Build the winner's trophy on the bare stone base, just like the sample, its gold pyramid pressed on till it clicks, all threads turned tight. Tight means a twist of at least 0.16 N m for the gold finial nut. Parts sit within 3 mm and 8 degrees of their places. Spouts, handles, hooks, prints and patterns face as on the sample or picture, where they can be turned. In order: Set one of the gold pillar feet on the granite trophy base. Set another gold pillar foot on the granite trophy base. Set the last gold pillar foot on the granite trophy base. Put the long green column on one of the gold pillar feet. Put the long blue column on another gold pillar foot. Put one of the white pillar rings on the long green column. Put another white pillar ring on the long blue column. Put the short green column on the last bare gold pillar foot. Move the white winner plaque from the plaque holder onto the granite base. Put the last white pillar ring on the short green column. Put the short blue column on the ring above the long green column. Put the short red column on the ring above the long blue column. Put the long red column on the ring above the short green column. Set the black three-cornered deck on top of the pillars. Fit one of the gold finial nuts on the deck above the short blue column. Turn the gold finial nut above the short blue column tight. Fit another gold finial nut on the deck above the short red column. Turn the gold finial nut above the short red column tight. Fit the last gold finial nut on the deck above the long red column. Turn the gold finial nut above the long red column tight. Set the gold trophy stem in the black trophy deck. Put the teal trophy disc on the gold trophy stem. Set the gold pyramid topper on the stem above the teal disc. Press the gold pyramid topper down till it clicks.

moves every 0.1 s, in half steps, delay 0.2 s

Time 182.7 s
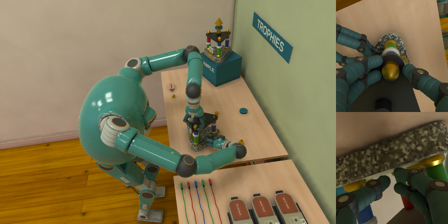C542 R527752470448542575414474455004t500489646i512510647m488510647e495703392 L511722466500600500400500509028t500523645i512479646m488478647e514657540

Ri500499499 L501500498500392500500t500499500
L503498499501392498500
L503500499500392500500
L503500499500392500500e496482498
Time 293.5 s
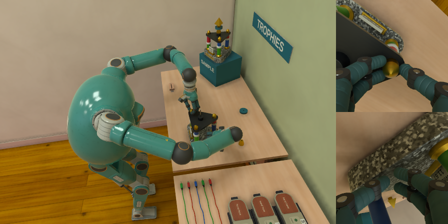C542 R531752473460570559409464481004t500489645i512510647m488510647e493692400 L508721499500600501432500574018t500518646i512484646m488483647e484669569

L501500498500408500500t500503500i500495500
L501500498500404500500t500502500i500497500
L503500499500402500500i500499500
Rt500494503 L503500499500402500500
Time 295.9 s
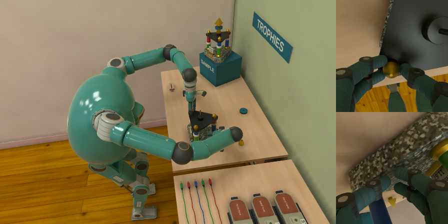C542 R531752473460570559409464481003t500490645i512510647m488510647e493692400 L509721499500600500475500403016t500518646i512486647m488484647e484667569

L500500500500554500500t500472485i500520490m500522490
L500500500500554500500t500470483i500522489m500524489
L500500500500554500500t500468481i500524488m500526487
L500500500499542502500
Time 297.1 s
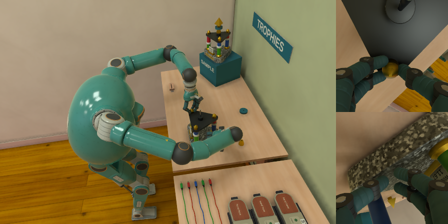C542 R530752473460570559409464481006t500487646i512510647m488510647e493691400 L509721499500600500424500435012t500515645i512487646m488485647e484668569

R504498497t500486501i500508500m500509500 Lt500482492i500514494m500516494
R506488489497500501500t500476500i500516500m500517500 Lt500498500i500501500m500502500
R514478474495502502500t500468498i500521500m500522500 L500498500t500501500i500499500m500499500
R531470451 Lt500502500i500497500m500498500
R533466440498500499500t500497500 Lt500503499i500497499m500497499
R513468452495500497500t500508501 Lt500507499i500492499m500493499
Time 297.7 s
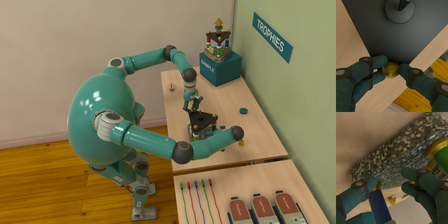C542 R533749469460571558409463483050t500460645i512527647m488527647e493689399 L509721499500600500424500435016t500518646i512485647m488483647e484668569

R491464458489502494500t500510501 L500498500t500515500i500482500m500483499
R478452449482504490500 L500494500t500512501
R474442435479504488500 L500486500i500491500m500491500
R470436429477504487500 L500476500t500503500m500498500
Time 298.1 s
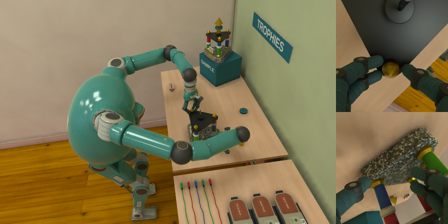C542 R535741457463576554407465486051t500464646i512533647m488533647e490681389 L509721499500600500424500435038t500528645i512473646m488473646e484667569

R469436428477506487500 L508462502500494500500
R470432426477506487500 L520446504500484500500
R470432426477504487500 L539448508500474500500
R469434428477504487500 L561466513500470500500
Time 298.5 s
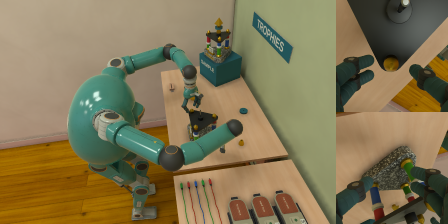C542 R528727441474587541404473495050t500466646i512533647m488533647e480667375 L510714499500600500426500432048t500533645i512468646m488468646e484663568

R469436428477504487500 L573486517500470500500
R470434426475504487500 L574498518500472500500
R470434426475506487500 L565504515500476500500
R470434426477506487500 L547504510500482500500
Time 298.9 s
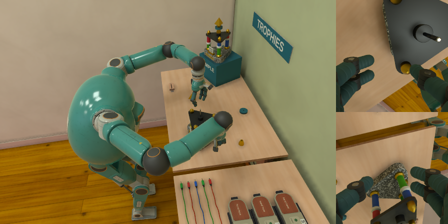C542 R522712425484595526401483503050t500466646i512533647m488533647e468656365 L523707502500600500443499418048t500533645i512468646m488468646e485661564

R469436428477504487500 L530502507501488498500
R470440434478504490500
R475450445482504492500
R484464459486502492500
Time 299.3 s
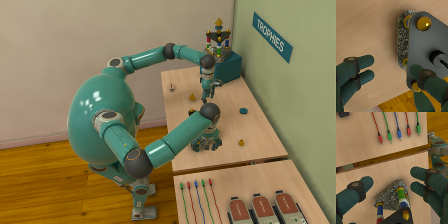C542 R515698408496600509401495509050t500466646i512533647m488533647e456650359 L532708504500600500453500412048t500533645i512468646m488468646e486661561

R489478474491502495500
hold
R499498497
R500500500
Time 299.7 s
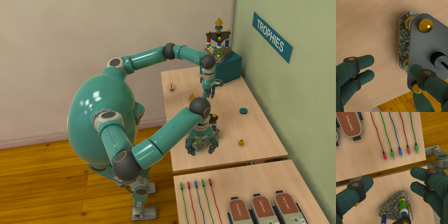C542 R512691400501600500401501511050t500466646i512533647m488533647e452648358 L532708504500600500453500412048t500533645i512468646m488468646e486661561

hold
B502501497
B510504485
L502502501 B522508468
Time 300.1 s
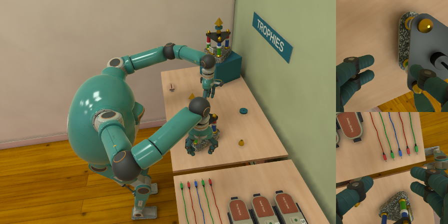C542 R512691400500600500401500511050t500466646i512533647m488533647e452648358 L533708503500600500453500412048t500533645i512468646m488468646e486661561

B533511453
B540513442
B544514436
B545514436
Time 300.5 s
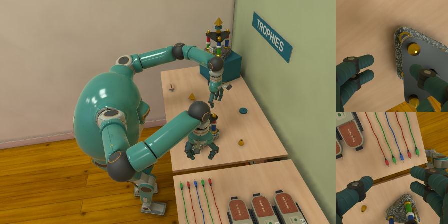C542 R513691391500600500403500524050t500466646i512533647m488533647e447648357 L547708491500600500442500419048t500533645i512468646m488468646e508661554

B541513441
B533511451
B523508464
B512504482
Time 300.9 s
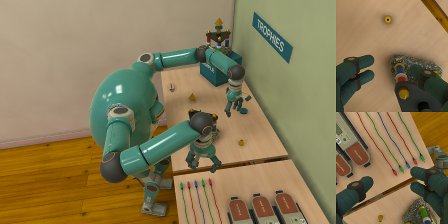C542 R512691379500600500409500541050t500466646i512533647m488533647e441648357 L563708471500600500428500430048t500533645i512468646m488468646e536661539

hold
hold
hold
R502500501
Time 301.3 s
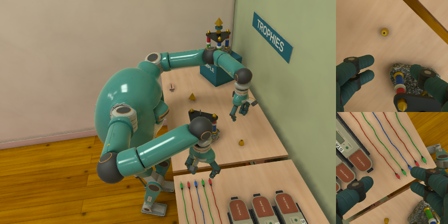C542 R511691376500600500410500544050t500466646i512533647m488533647e440648357 L565708467500600500426500433048t500533645i512468646m488468646e541661536

hold
hold
hold
L500502500
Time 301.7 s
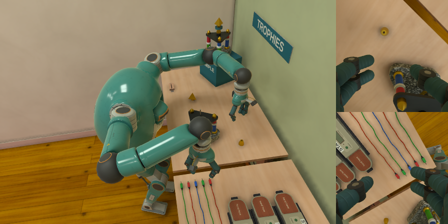C542 R511691376500600500410500544050t500466646i512533647m488533647e440648357 L565708467500600500426500433048t500533645i512468646m488468646e541661536

L504520500500498500500
L512544500500494500500
L516570500500492500500
L522588498500490500500
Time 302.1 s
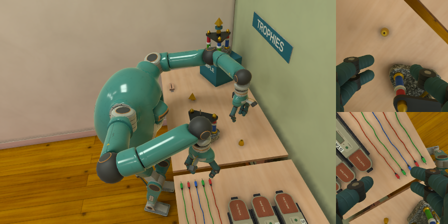C542 R511691376500600500410500544050t500466646i512533647m488533647e440648357 L566712467500600500427500431048t500533645i512468646m488468646e541663536

L523600499500488500500
L524604497500488500500
L523602499500488500500
L522592498500490500500
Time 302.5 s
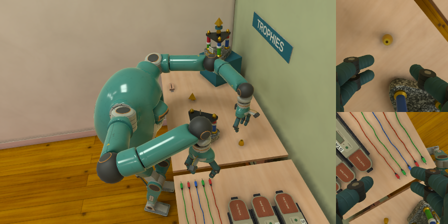C542 R511691376500600500410500544050t500466646i512533647m488533647e440648357 L571734466500600500434500425048t500533645i512468646m488468646e541674534

L516570500499492497500
L512548500499494497500
L506526501
hold
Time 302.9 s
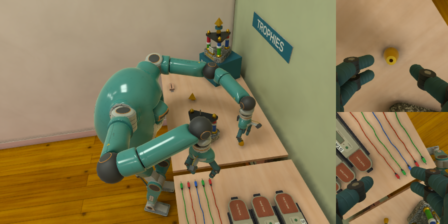C542 R511691376500600500410500544050t500466646i512533647m488533647e440648357 L575750466500600500439500421048t500533645i512468646m488468646e540683531

hold
L500500500
L500502500t500496500i500504500m500504500
L497512501t500495500
L495522502t500495500i500504500m500504500
L495534502t500495500i500504500m500504500
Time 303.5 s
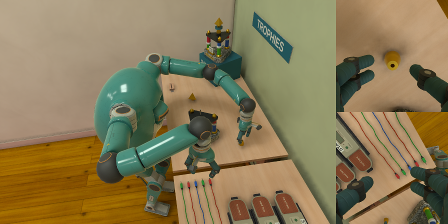C542 R511691376500600500410500544050t500466646i512533647m488533647e440648357 L576751466500600500439500421044t500531645i512470646m488470646e539684531

L497538501t500495500i500504500m500504500
L499534502t500495500i500504500m500504500
L499526502t500495500i500504500m500504500
L500514500t500495500i500504500m500504500
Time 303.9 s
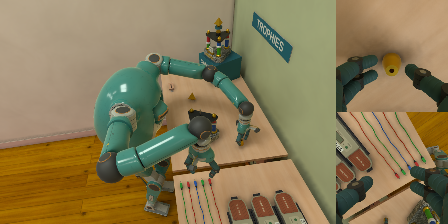C542 R511691376500600500410500544050t500466646i512533647m488533647e440648357 L575759466500600500439500421033t500525645i512474646m488474646e539688531

Lt500495500i500504500m500504500
Lt500495500i500504500m500504500
Lt500500501i500504500m500504500
Lt500497499i500501500m500501500
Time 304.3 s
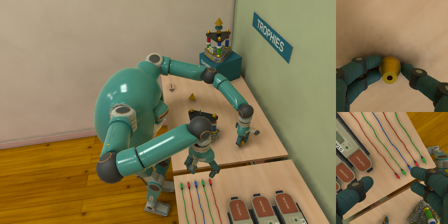C542 R511691376500600500410500544050t500466646i512533647m488533647e440648357 L574761466500600500439500421024t500520646i512479646m488479646e538689530

Lt500492497i500504499m500504499
L502500501t500487495i500508497m500508497
L502482501t500487495i500509497m500509497
L500458500t500487495i500510497m500510497
L499428502
